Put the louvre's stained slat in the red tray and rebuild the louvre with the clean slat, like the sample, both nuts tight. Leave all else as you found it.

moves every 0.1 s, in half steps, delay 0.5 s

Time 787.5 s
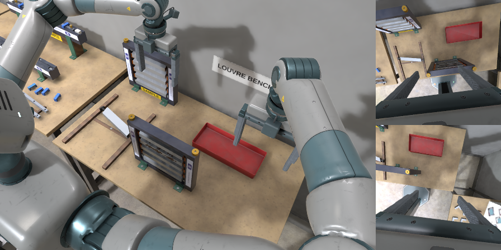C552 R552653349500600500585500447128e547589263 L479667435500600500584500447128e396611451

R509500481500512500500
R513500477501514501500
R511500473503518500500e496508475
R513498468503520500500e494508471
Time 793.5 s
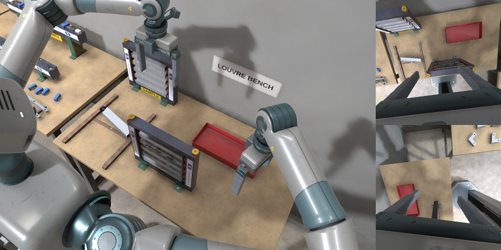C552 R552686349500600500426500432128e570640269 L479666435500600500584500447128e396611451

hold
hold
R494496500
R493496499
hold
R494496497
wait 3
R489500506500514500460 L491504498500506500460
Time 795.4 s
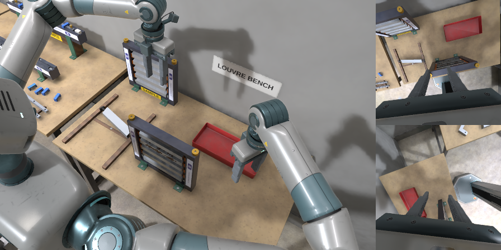C552 R546687354500600499407500462042e571638277 L475671434500600500576500434042e391615454

R437518561503618500500e492474587 L434566484499566501500
R437518561501618499500e490472585 L434566484500564500500
R437518561501618499500e485472591 L443568483500558500500
R435518560501620499500e482472592 L451570485500548500500
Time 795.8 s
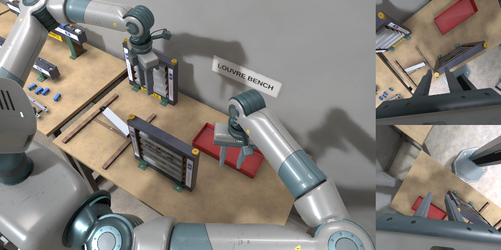C552 R535690364501600500404501528042e571633291 L465681432500600501546501411042e383623459

R435520560503620500500 L466566490500534500500
R439524558503614500500 L478556494500520500500
R450540549503594500500 L490538496
R464556534500568500500 L496522496
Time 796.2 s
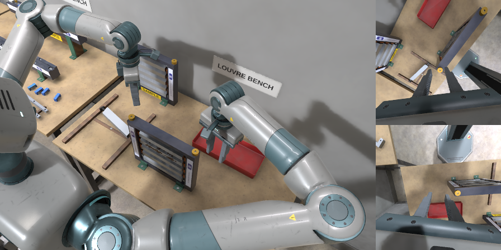C552 R527693373500600499436501577042e570630301 L456691429500600500514500401042e377630461

R478550518500540500500
R489532506 L500502497
hold
R497504497
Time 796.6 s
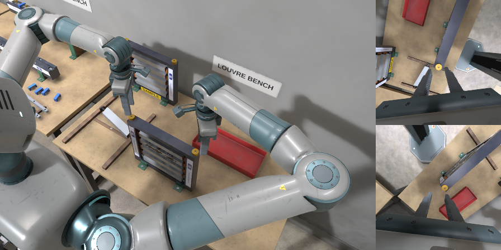C552 R516697383501600500498500600042e567625316 L449702428501600500491500400042e372638463

hold
hold
hold
hold
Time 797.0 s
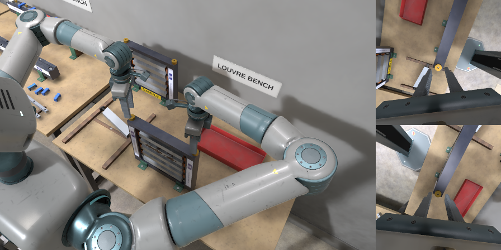C552 R512705388501600499528501596042e566627324 L449705427500600500490500401042e372640464

hold
L497498497
R500498497 L494496497
hold
hold
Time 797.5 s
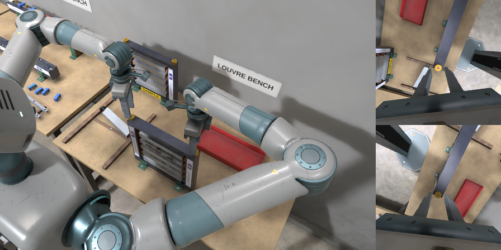C552 R512706388500600500529500596042e566628324 L449705427500600500490500400042e372640464

hold
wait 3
R500508497 L503508497
R503518497 L506518497
R503532497 L507534498
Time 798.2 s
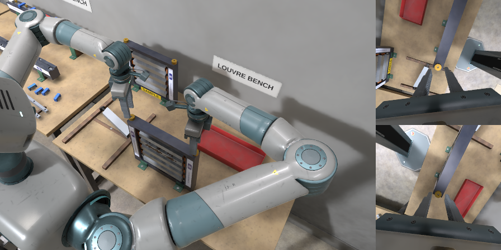C552 R512706388500600500529500596042e566628324 L449705427501600500490500400042e372640464

R503540497e503520506 L506542497
R500538497e503518506 L503540497
R499528499 L499530499
R497514497
L497506497500500500500
hold
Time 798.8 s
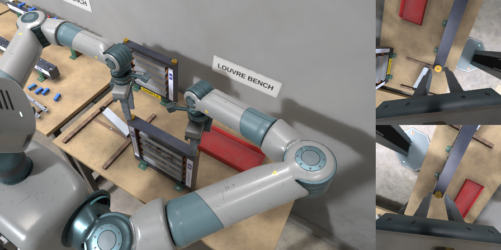C552 R513709388500600499529500596042e566630324 L450709427501600500490500400042e373643464

hold
hold
R499498499500502500460 L499498499500500500460
R499498499500502500460 L499498499500500500460
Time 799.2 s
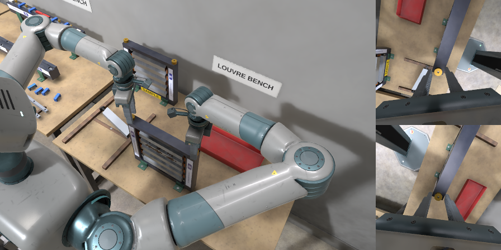C552 R513714388500600499528500596042e567632324 L450714427500600500490500400042e373645464

R499498499500500500473 L499498499500500500467
hold
R499498499500494500500 L497498497500494500500
R499498499500458500500 L497498497500458500500e501490499
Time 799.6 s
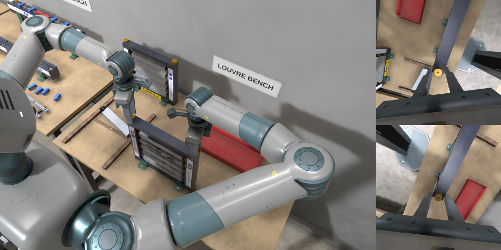C552 R513714388500600500529500596041e567632324 L450714427500600500490500400042e374645464

R499498499500416500500 L497498497500414500500
R499498499500380500500e503510500 L497498497500380500500
R499498499500364500500 L497498497500364500500
R499498499499358501500 L499498499500358500500
R499498499499354501500e501514501 L499498499500354500500e503490500
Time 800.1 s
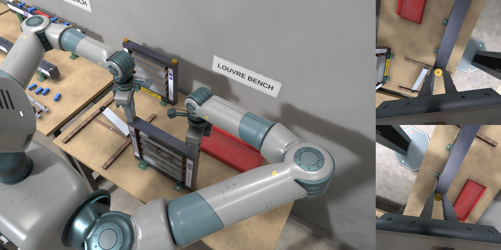C552 R513714388501600500523500597024e567632324 L450714427500600500496500400024e374645464

R499498499499354501500 L499498499500354500500
R499498499499354501500 L499498499500354500500
R499498499497354500500e502512504 L497498497500354500500
R499498499497354500500 L497498497500354500500
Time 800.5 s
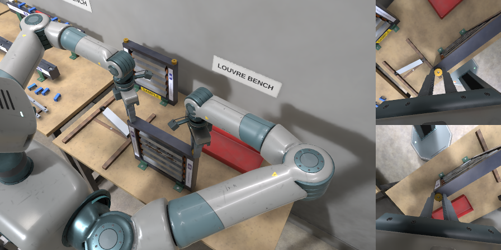C552 R513714388501600500453500588024e567634324 L450714427500600500563500422024e374643464

R499498499497354500500 L497498497500354500500e499484499
R499498499497354500500e499508507 L497498497500354500500
R500498497497354500500 L497498497500354500500
R500498497499356499500 L497498497500354500500
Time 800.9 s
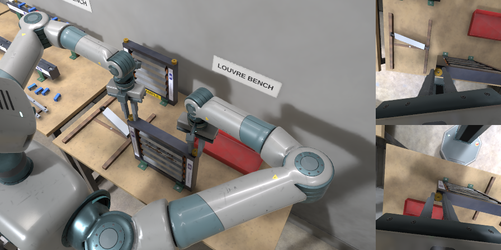C552 R513714388500600501406500535024e567635324 L450714427500600500599500484024e374642464

R500498497497356497500e500508506 L497498497500354500500
R500498497497354497500 L497498497500356500500
R500498497497354497500 L497498497500356500500e499488499
R499498499497354497500 L497498497500354500500
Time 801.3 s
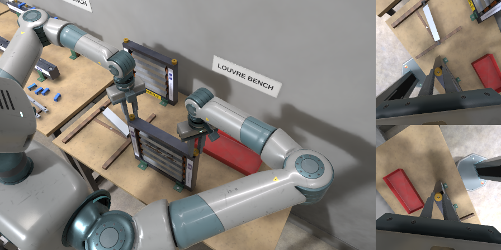C552 R513714388500600501411500454024e568637323 L450714427500600500578500562024e374639463

R499498499499354499500e498508511 L497498497500354500500
R499498499500354497500 L497498497500354500500
R499498499500354497500 L497498497500354500500
R499498499500354497500e499506507 L497498497500354500500e504486496
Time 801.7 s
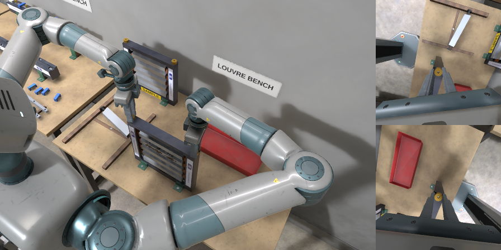C552 R513714388499600501475500403024e568639323 L450714427500600500506500600024e374638463

R500498500500354497500 L497498497500354500500
R500498500500354497500 L497498497500354500500
R499498499500354497500e500506506 L497498497500354500500e504482496
R499498499501362499500 L497498497500362500500
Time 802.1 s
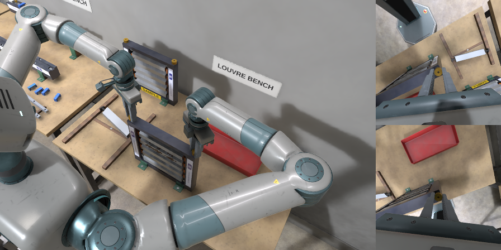C552 R513714388499600500555501416024e568641324 L450714427500600500430500572024e374635463

R499498499501402499500 L497498497500402500500
R499498499501446499500 L497498497500446500500
hold
hold
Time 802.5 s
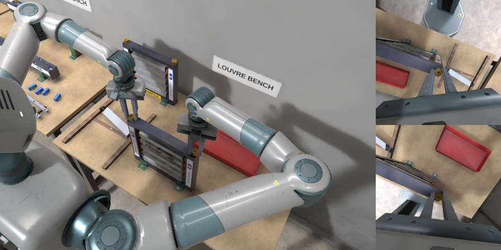C552 R513714388499600500599501484024e568642324 L450714427500600500400500496024e374633462

hold
hold
R499498499501542499510 L497498497500544500510
R499498499501586499500e499494501 L497498497500588500500
